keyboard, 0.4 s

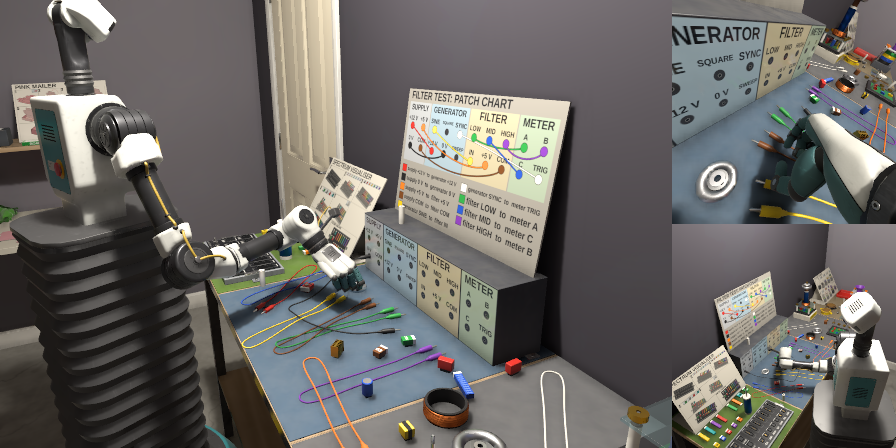R 18 590 1222, 24 95 21, 67 0 -75, 11, tips 17 28 106, 18 65 107, 6 44 74, -10 40 65, -22 39 59. Base. Camera 637, -1 32 95, 100 3 0

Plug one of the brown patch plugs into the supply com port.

> d10 f9 q12 z3 thumb 0 -3 1 index -1 2 1 middle 0 0 1 ring 0 0 1
